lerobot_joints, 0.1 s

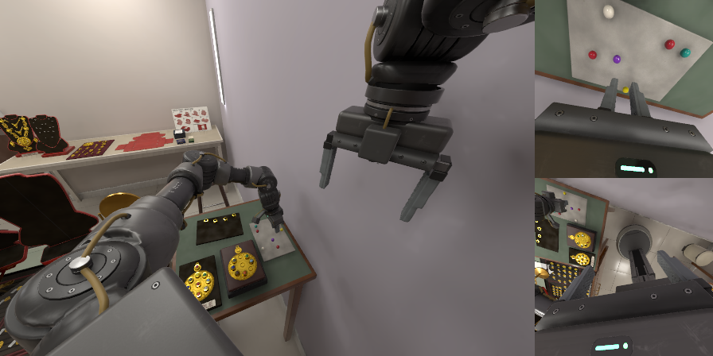R joints 158 -10 -117 90 -39 66 -154, 379 75 539, 0 0 -100, 0 -100 0, 110. L joints 80 46 -104 82 -59 -5 101, 575 371 60, 14 -9 -99, 42 91 -2, 22. Torso joints 881. Base. Camera 119 55 716, 65 52 -56, 62 -78 0
{"right_j1.pos": 158.3, "right_j2.pos": -10.4, "right_j3.pos": -117.2, "right_j4.pos": 89.7, "right_j5.pos": -38.9, "right_j6.pos": 66.3, "right_j7.pos": -154.2, "right_grip.pos": 100, "left_j1.pos": 79.9, "left_j2.pos": 45.7, "left_j3.pos": -103.7, "left_j4.pos": 82.2, "left_j5.pos": -58.6, "left_j6.pos": -5.1, "left_j7.pos": 100.9, "left_grip.pos": 20, "t1.pos": 881.2, "forward.pos": 0.0, "left.pos": 0.0, "turn_left.pos": 0.0}

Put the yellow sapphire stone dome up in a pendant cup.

{"right_j1.pos": 158.4, "right_j2.pos": -10.3, "right_j3.pos": -117.0, "right_j4.pos": 89.8, "right_j5.pos": -38.9, "right_j6.pos": 66.2, "right_j7.pos": -154.0, "right_grip.pos": 100, "left_j1.pos": 78.3, "left_j2.pos": 41.8, "left_j3.pos": -104.0, "left_j4.pos": 73.8, "left_j5.pos": -55.0, "left_j6.pos": -2.8, "left_j7.pos": 93.1, "left_grip.pos": 20, "t1.pos": 881.2, "forward.pos": 0.1, "left.pos": 0.0, "turn_left.pos": 0.0}
